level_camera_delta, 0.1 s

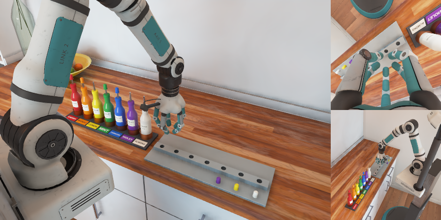R 11 608 773, -1 100 0, 46 0 89, 31, tips 0 -23 147, 22 -8 146, 14 19 146, -14 19 147, -22 -7 147. Base. Camera 774, -1 57 82, 100 1 0

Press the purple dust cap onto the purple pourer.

R541520471500500499499t500501500i501500499m500501500r500499499l500500500 B500500500
